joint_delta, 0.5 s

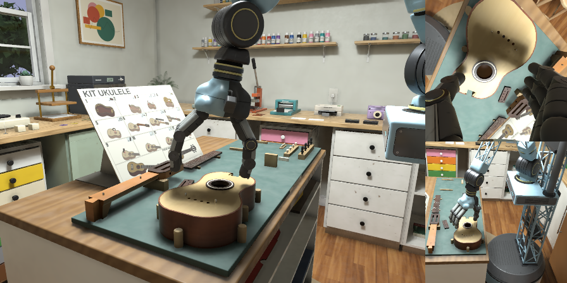R joints -43 25 -2 123 -4 23 14, 486 372 124, 16 7 -98, 84 51 17, 123, tips 0 -77 177, 30 72 179, 0 70 178, -30 71 178. Torso joints 542. Base. Camera 197 908 307, 46 -86 -22, -88 -47 1

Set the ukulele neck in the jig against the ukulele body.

R685555668420464559120466t500514499i500479500m500478500r500479500 B500500500
